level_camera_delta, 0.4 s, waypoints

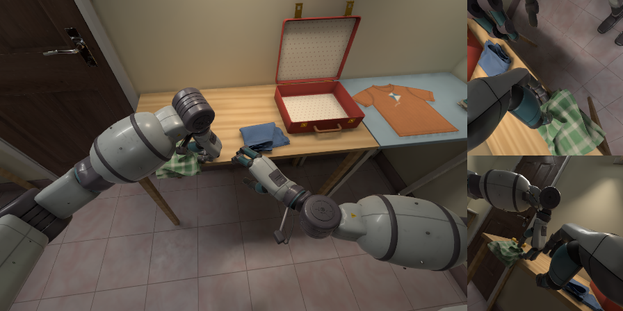R 28 518 318, -49 69 53, -39 -72 58, 55, tips 21 20 153, 30 96 154, 6 96 154. L -139 560 413, -60 76 25, -80 -59 -9, 27, tips 21 -34 154, 30 -81 154, 6 -81 155. Base. Head -6 54. Camera 600, 0 81 59, 100 0 0

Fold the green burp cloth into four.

R500500500500500500501t500500500i500501500m500500500 L519482498500497493500t500501499i500499500m500500500 B501500500
